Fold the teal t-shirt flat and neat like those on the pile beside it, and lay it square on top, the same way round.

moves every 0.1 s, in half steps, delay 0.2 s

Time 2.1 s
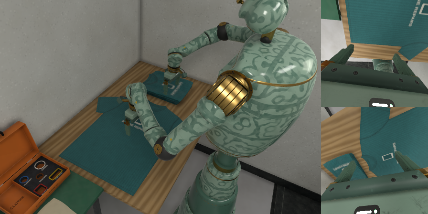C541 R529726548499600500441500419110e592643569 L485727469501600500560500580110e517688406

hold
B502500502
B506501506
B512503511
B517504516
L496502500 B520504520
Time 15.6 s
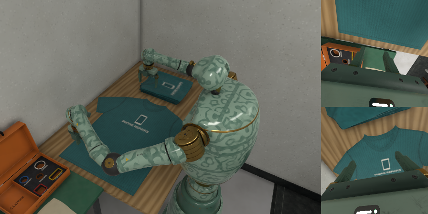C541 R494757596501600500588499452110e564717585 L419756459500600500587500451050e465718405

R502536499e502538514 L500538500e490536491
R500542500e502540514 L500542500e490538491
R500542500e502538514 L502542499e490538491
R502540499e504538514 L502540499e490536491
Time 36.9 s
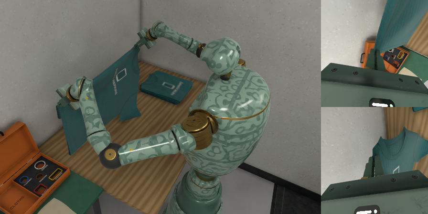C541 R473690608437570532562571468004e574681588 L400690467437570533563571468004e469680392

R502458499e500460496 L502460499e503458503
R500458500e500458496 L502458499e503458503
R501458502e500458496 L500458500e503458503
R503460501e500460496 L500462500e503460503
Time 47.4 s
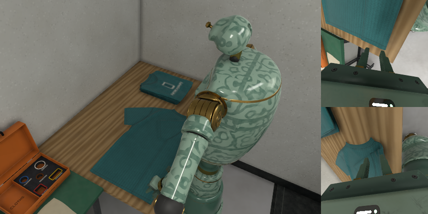C541 R577779554459589522579546459030e641680575 L504779412459589521579546459030e516683346

hold
R496500502500500500514 L496500502500500500514
R477498503498500496500 L484500509499500498500
R459498507498500494500 L468500518498500494500
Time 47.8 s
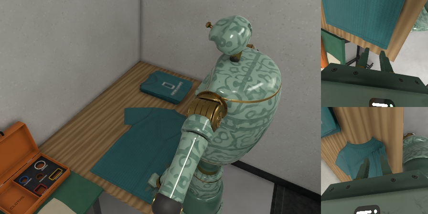C541 R577778554460589521579545459032e641680575 L504778412460589521579545459030e515683346

R445498508495500493500 L456500523496500491500
R435498511494500492500 L449500528493500490500
R427498512495500489500 L444500531493500490500
R422498512494500487500 L438498533495500489500
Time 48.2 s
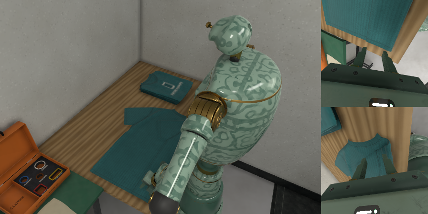C541 R568778556464591519581541458044e635685575 L496779416464591518581541458044e511684350

R414496513493500488500 L433498537494500487500e460510534
R410496513493500488500 L430500539493500488500e457512542
R406496514494500487500 L426500540493500488500
R404496515494500485500 L424498541494500485500
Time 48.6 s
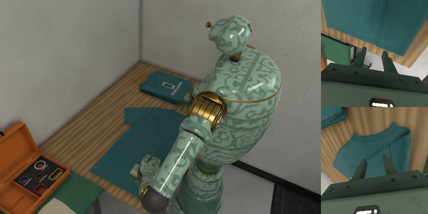C541 R550778558472595515584532456044e622692575 L482779424472595514584531456044e503687357

R402496516492500486500 L422498542494500485500
R402496514492500486500 L422498542492500486500
R404496515493500488500 L426498540492500486500
R409494515494500487500 L428498540494500487500
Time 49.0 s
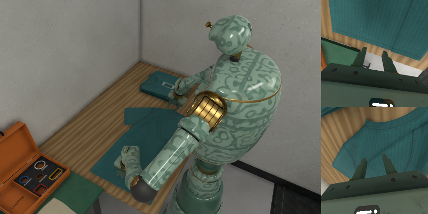C541 R529777562483598509587520455044e602699573 L465779433482598509587520455044e495691370

R414494513494502487500 L433498535494498487500
R420494511495502489500 L438498533493498490500
R427496512496500491500 L444498531494500492500
R434496513497500493500 L447498529494500492500
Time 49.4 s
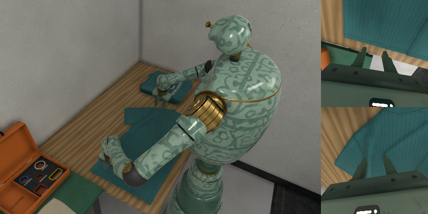C541 R509777565493600504588508454044e579699567 L450779442492600504589509454044e488693386

R444496511497500493500 L455498526497500493500
R454496509498500494500 L465498519498500494500
R473498503 L481498511497500497500
L494498502
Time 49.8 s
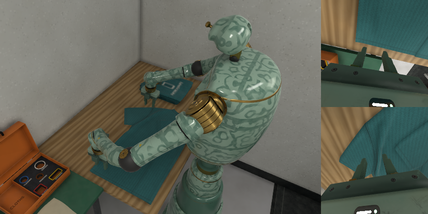C541 R495776567500600500589500454044e561695558 L439779448499600501589501454044e484693401

R503500501
hold
hold
R500498500
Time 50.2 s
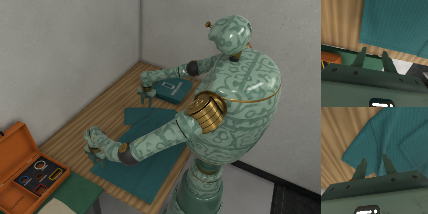C541 R493776567500600500589500454044e560695557 L437778449500600499589500454044e483693402

L500498500
Re501506508 Le497506493
Re505510511 Le495510489
Re506514513 Le494510487
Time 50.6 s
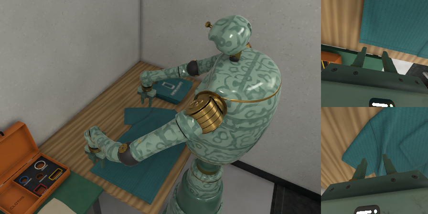C541 R493776567500600500589500454044e560696558 L437778449500600499589500454044e483694402

Re505514511 L500496500e494510487
Re506518513 Le494514487
Re506520515 Le494516487
Re506522515 Le494518485
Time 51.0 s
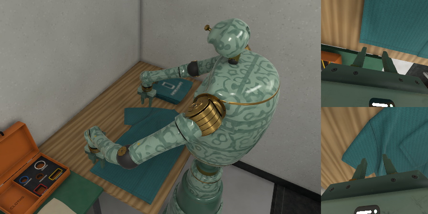C541 R493776567500600501589501454044e562699561 L437778449500600499589500454044e482696399

Re506524515 Le491518484
Re505524517 Le491520484
Re505526517 Le491522484
Re505528517 Le491522484
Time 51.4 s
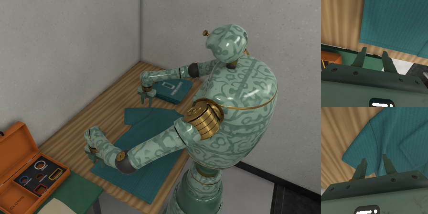C541 R493776567500600501589501454044e564704565 L437778449500600499589500454044e481700396

R502498499e503530518 L500498500e488522483
R502498499499500498500e502530519 Le488524483
R500498500e500530520 Le488526483
Re500530520 Le489526485
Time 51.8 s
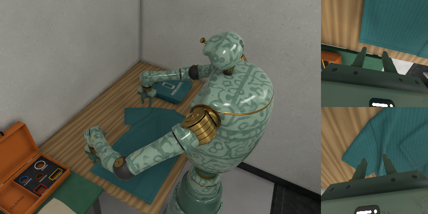C541 R493776567500600501589501454044e565711569 L437778449500600500589500454044e478705392

Re502528519 Le489524485
Re499528518 Le488524488
Re499528518 Le488524488
Re497526519 Le489524490
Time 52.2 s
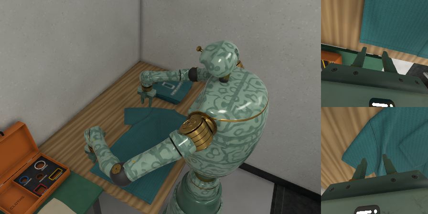C541 R493775568500600501589500454044e565717573 L437778449500600500589500454044e476711389

Re497526519 Le489524490
Re496526517 Le489524490
Re494524518 Le489522490
Re494522518 Le488522492
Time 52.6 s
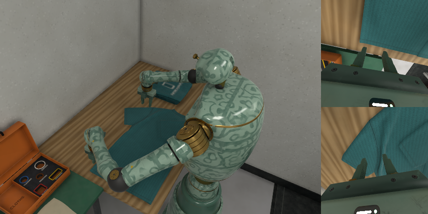C541 R493775567500600501589500454044e565723577 L437778449500600500589500454044e473716387

Re494522518 L502500499e488522492
Re494522518 Le488522492
Re493520518 Le488522492
Re493520518 Le488522492
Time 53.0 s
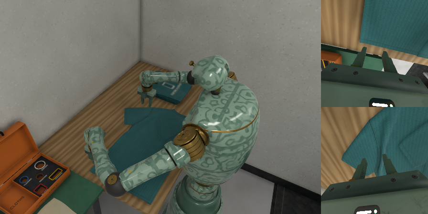C541 R493775567500600501589500454044e564728581 L437778449500600500589500454044e471721385

Re493520518 Le487522495
Re491518519 Le487522495
Re491518519 Le487522495
R502500499e491518519 Le487522495
